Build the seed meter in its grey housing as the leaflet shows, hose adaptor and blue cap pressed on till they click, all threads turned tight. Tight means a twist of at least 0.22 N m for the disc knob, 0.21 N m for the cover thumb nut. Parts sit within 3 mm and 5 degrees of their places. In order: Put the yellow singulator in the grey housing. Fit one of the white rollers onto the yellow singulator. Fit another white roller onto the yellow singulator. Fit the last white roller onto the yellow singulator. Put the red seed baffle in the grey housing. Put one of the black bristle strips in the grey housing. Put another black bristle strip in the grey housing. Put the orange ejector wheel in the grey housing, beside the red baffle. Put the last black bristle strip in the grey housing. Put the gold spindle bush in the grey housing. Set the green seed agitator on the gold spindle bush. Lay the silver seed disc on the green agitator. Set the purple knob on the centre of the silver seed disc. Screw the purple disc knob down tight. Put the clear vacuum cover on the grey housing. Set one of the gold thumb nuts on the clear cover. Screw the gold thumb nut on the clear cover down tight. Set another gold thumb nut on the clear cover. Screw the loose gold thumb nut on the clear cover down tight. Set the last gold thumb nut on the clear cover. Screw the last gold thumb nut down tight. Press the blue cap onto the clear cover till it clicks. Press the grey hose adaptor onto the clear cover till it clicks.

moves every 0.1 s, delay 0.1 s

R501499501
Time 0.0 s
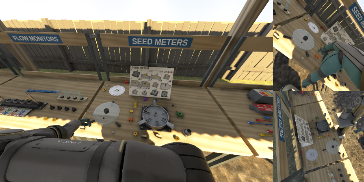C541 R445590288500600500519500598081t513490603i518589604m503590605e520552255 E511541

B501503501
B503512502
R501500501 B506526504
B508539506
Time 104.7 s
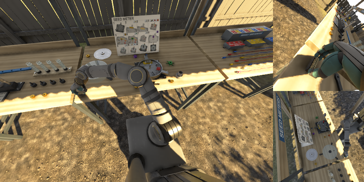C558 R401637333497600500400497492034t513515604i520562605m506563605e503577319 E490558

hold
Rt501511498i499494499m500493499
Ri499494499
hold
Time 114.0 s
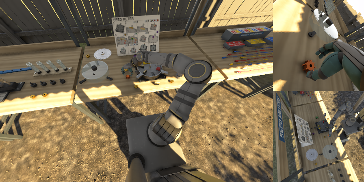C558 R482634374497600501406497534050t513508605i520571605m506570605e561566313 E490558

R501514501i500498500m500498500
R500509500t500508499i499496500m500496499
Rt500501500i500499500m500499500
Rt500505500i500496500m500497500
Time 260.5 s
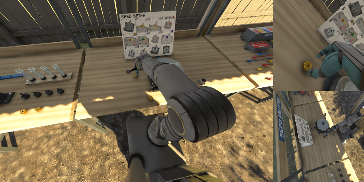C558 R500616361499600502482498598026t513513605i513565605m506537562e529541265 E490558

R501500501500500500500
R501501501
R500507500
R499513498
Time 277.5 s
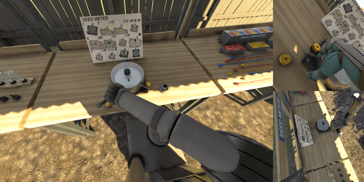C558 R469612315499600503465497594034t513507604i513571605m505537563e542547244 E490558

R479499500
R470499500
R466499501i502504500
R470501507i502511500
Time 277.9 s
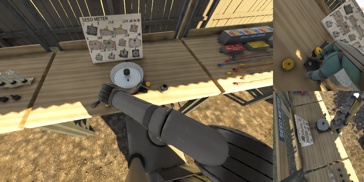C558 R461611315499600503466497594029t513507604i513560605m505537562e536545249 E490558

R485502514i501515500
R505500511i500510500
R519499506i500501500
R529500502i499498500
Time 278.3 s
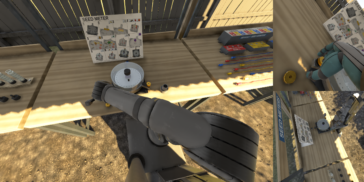C558 R460612317499600503465497594037t513507604i514575605m505537563e535544251 E490558

R531500501i499496500
R527501496i498491501
R516500490i498486501
R496500489i500489501
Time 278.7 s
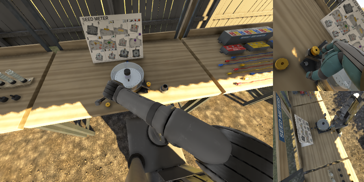C558 R468612317499600503465497594037t513507604i513575605m505537563e540546246 E490558

R482500495i500497500
R472500499i500502500
R468500501
R472500507i501514501
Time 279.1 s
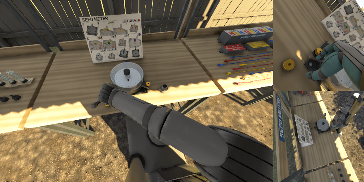C558 R461612315499600503466497594029t513507604i513560605m505537562e536545248 E490558

R485501513i501517500
R505500512
R519500506i500501500
R529500503i499497500
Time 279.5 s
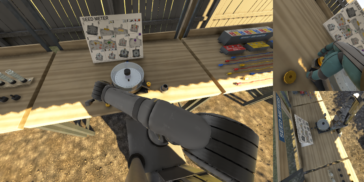C558 R459612317499600503465497594037t513507604i513576605m505537563e534543252 E490558

R531500501
R527501496i498490501
R516500489i499486501
R497500490i500489501
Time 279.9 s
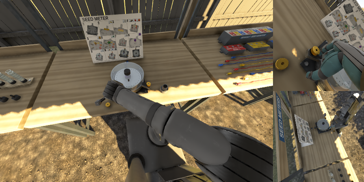C558 R468612317499600503465497594036t513507604i512574605m505537563e539546246 E490558

R481500495i500498500
R472500499i500502500
R468500500i502506500
R472500507i501514501
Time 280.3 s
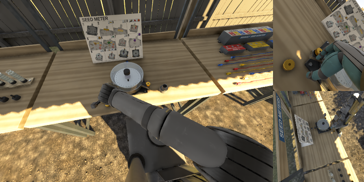C558 R463612314499600503466497594028t513507604i512559605m505537562e537546246 E490558

R485501514i501516500
R504500512i500509500
R519500507i500501500
R529500502i499497500
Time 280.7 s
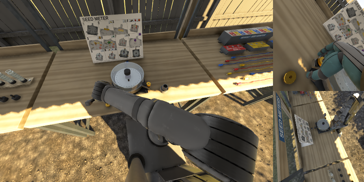C558 R459612317499600503465497594037t513507604i513575605m505537563e534543251 E490558

R531500500
R527500495i498491500
R517500490i499486501e515505489
R497500490i500488501e504500500
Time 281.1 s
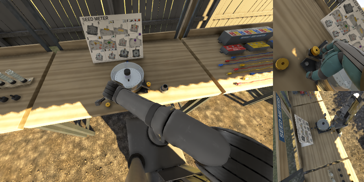C558 R468612316499600503465497594035t513507604i513572605m505537563e540546244 E490558

R482500495i500497500
R471500499i500502500
R468500501
R472501507i501514501
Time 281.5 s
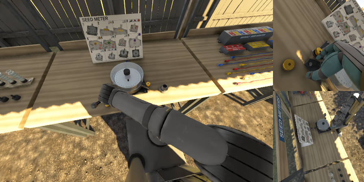C558 R461612315499600503466497594029t513507604i513560604m505537562e536545249 E490558

R484502513i501516501
R494500512i500510500
Ri500501500
Ri500497500
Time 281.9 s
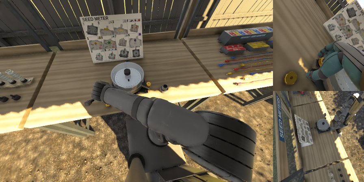C558 R457612318499600503465497594036t513507604i513575605m505537563e533543253 E490558

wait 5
R500499500
hold
hold
R501500500
hold
hold
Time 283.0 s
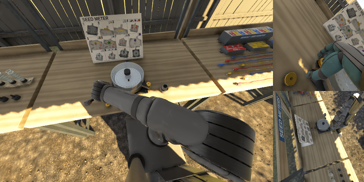C558 R457612317499600503465497594035t513507604i513572605m505537563e533543253 E490558

R504500507t500505500i500495500
R507499514500498500500
R510499518500486500500
R509499518500472500500t500504500i500495500
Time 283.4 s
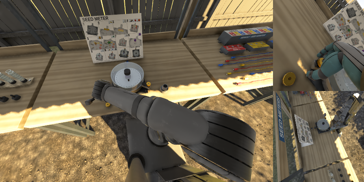C558 R458612320499600503464497593029t513510604i513568605m505537563e534543254 E490558

R507499512500458500500t500504500
R504499507500451500500t500504500
R502500503500447500500t500503500i500496500
R502500503500445500500t499500500i499499500
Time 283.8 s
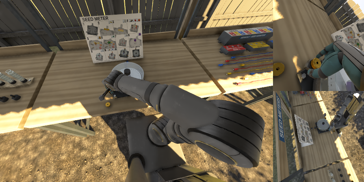C558 R460612323498600501425498566023t513514604i513564606m505537563e541542261 E490558

R501500503500443500500t500504499i500495499
R501500502500439500500t500501500i500501500
R500500502501434500500
R500499502500430501500
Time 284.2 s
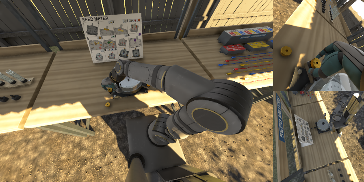C558 R460612323498600499400499503020t513517604i513561605m505537563e536541272 E490558

R500499502500429501500t500499500
R501500501500429501500
R501500500500430500500
R501500500499437500500
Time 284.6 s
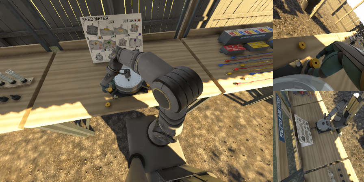C558 R460612323498600499431498428021t513516604i513563606m505537563e516545283 E490558

R501500501499448499500
R501500501499467500500
hold
hold
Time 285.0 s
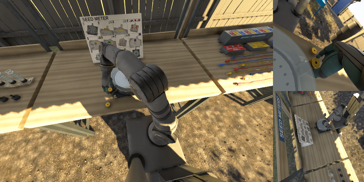C558 R460612323500600498479497402022t513515604i513563606m505537563e507550289 E490558

hold
R501499500500500500500
hold
R501499500500505500500
R502499500500509500500t500502500i500498500
R502499500500510500500t500505500i500495500
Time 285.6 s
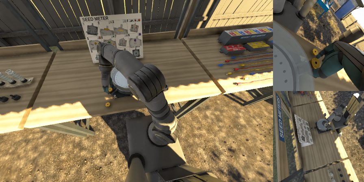C558 R460612323499600497480497402022t513515604i513563606m505537563e508550289 E490558

hold
Rt500504500i500495500
Rt499504500i499495500
Rt500498500i500495500
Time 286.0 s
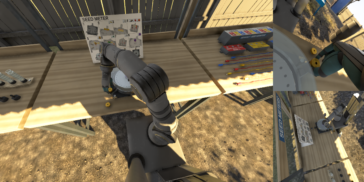C558 R461612323499600497474497404016t513519604i513558606m505537563e509549288 E490558

Rt500506499i500493498
Rt502525492i504476490m500500498
Rt505540480i507463478m500500497
Rt506544474i508459472
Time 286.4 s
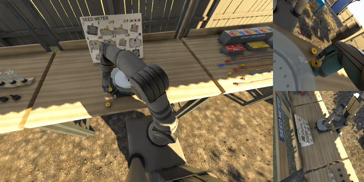C558 R461612323499600497474497404013t513521604i513555605m505537562e509549288 E490558

R500499501500501500500t506544474i507459472m500500497
R499499501500513500500
R499499501500528500500m500500497
R499499500500548500500i508459471
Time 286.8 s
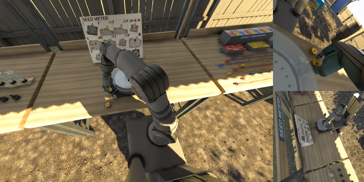C558 R461612323500600497467497406009t514524604i514554605m505537558e511548287 E490558

R499499501501562500500
R499499501501571501500t505541475m500500498
R500499501501574501500
R500500502500573501500
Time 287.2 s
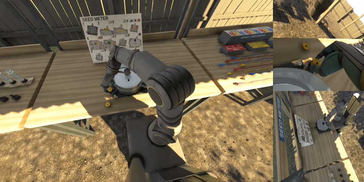C558 R461612323499600499413498450009t514524604i514554605m505537556e528542277 E490558

R500499502500571501500m500500498
R500499503501566501500
R501499503501560501500
R501499504501556501500
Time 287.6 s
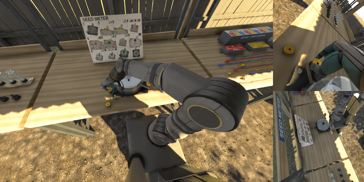C558 R460612323499600500402499521007t514526603i514555605m505537554e541541268 E490558

R501498504501552501500
R502498504501547501500
R502499503501533501500
R503499503
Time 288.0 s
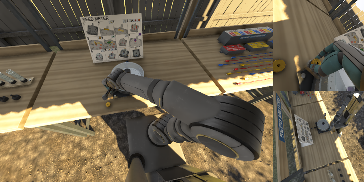C558 R460612323499600502433498574007t515526603i514555605m505537554e539542258 E490558

hold
Rt503538477m500501499
hold
R503499502500502499500
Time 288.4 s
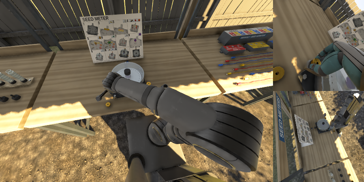C558 R460612323498600502445497583008t516526603i514555605m505538553e537542256 E490558

R503499502500514499500
R503499502500528499500
R503499502500539500500e482499504
R504499502500542500500
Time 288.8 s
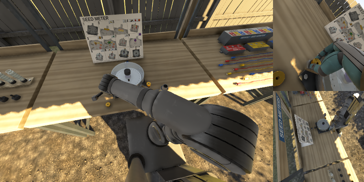C558 R460612323500600503467497594008t516526603i514555605m505538553e534542255 E490558

R504498502500532501500
hold
Rt501538477i508457470
hold
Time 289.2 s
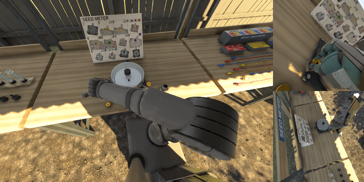C558 R460612323499600503494497600008t516526603i514555605m505538553e531542259 E490558

R504498501500501499500
hold
hold
Rt500532483i506463478
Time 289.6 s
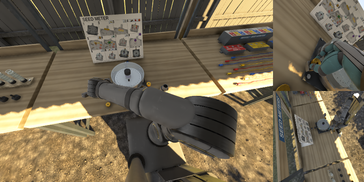C558 R460612323500600503494497600008t516526603i514555605m505538553e530542259 E490558

Rt499513496i502484495
Rt500499500i500501500
hold
Rt499499500i499501500
Ri500501500
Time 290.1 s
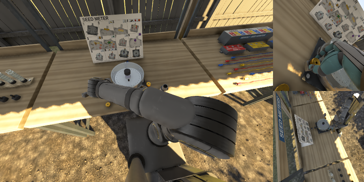C558 R460612323500600503495497600013t517523604i514559605m505538553e530542259 E490558

Rt499495500i500504500m500500501
Rt497491500i499507500m500499504
R501500501t496491500i499507499m500498506
Rt497496501i499503500m500499506
R501500501500498500500i499499500m500500505
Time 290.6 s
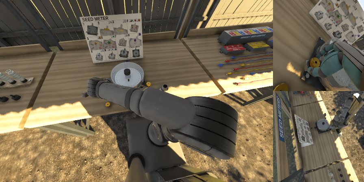C558 R461612324500600503495497600022t515516604i513565605m505537556e530542259 E490558

R501500500500487500500m500500504
R501500500500472500500i500498500
R501500500499458500500
R501499501499449500500
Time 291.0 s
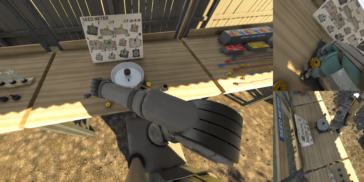C558 R461612323500600503482497598023t513515605i512564605m505536562e532542257 E490558

R501499502500446500500
R501499502501445500500
R501500502501445500500
R501500502500444500500
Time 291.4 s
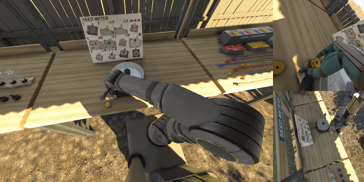C558 R461612323499600502423498564022t513515605i513564605m505536562e542542262 E490558

R501500502499442500500
R501500502499439500500
R501500502500434501500
R500499502500430501500
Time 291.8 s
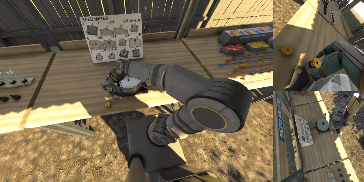C558 R461612323499600499400499509022t513515605i513563605m505536562e539541270 E490558

R500499502500427501500
R500499501500427500500
R501500500499426500500
R501500500499429500500
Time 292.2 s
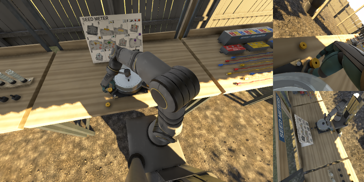C558 R460612324499600499427498432022t513515605i513563605m505536562e519544281 E490558

R501501501499438500500
R501500501499452500500
R501500500499472500500
R501499500
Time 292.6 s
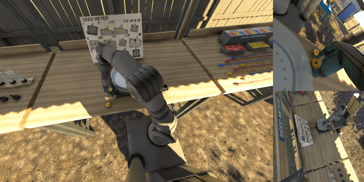C558 R461612324500600498495498400022t513515605i513563605m505536562e505551290 E490558

hold
hold
hold
R501500500501506500500
R501500500501512500500t500503500i500497500
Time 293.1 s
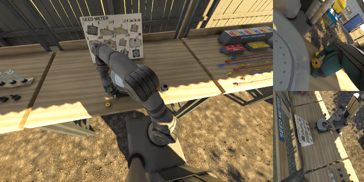C558 R461612323500600497505497400022t513515605i513563605m505536562e504552290 E490558

R501499500500512500500t500506500i500495500
R500499501
Rt500506500i500495500
Rt499500500i500495500
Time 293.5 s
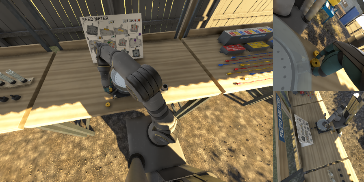C558 R460612323500600497494497400016t513519605i513560605m505536562e505551290 E490558

Ri500495500
Rt500511497i501491498
Rt502529489i504476490m500500498
R501500501500501500500t503533487i505473488m500500497
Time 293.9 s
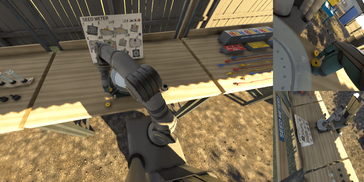C558 R460612324500600497494497400013t513521605i513556605m505536562e505552290 E490558

R501499500500509500500t502524492i502480492
R502499500501520500500m500500497
R501499500501532501500t504525490i504478491m500500497e516488487
R501499500500540501500t504523492i503481493
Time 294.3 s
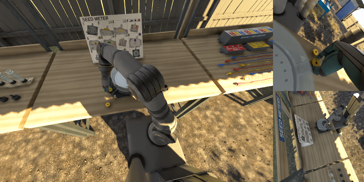C558 R461612323500600498475498403011t512522604i513555605m505536558e508549288 E490558

R501499500500539501500m500500497
R501499500500534500500
R501499500500521500500
Rt505523492m500501498
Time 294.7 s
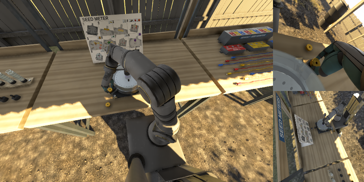C558 R460612323499600498440498420011t511522604i513555605m505536555e514546284 E490558

R500499501t507528489i505476490
Rt508532486i506472487
Rt508536482i506468483m500501499
Rt508540479i507465480
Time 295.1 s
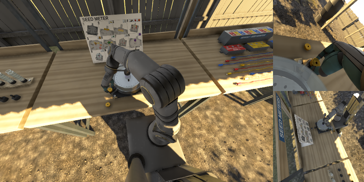C558 R460612324499600498437498423011t512523604i513555605m505538553e515545283 E490558

Rt509543475i509462476
R501499500500505500500t508542475i507462476
R501499500500514500500t507536481i506467482m500500499
R501499500500525500500t507530487i505473488m500501498
R501499500500535501500t507529487i504474488m500500499
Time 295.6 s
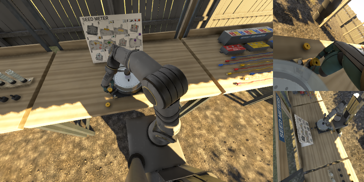C558 R460612324498600498427498432011t511523604i513555605m505538552e519544281 E490558

R501499500500538501500t508533484i505470485
R501499500500536501500t509537480i507467481
R500499500500526500500t511540477i507463477m500500501
R500499500500515500500t513543473i507460473
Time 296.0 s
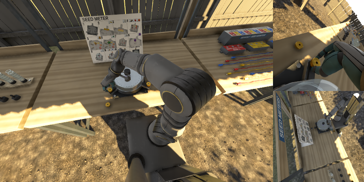C558 R460612323497600499407497464010t508524604i514555605m505538552e527542277 E490558

hold
Rt515543472
Ri507461474
hold
R500499501500507500500
R500499501500519500500
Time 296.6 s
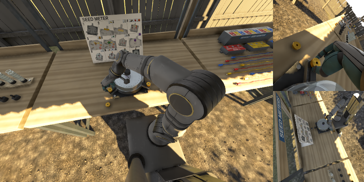C558 R460612323497600499404497472009t507524604i514555605m505538552e531541275 E490558

R500499501500531500500
R500498501500537500500t517543472i508461474
R500498501501532501500
R500498501501520501500
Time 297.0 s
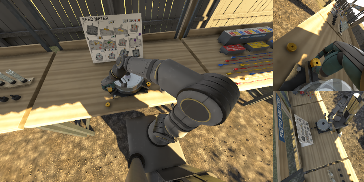C558 R460612323498600500400498505009t507525603i515555605m505538552e539541270 E490558

hold
hold
Rt519543471
hold
hold
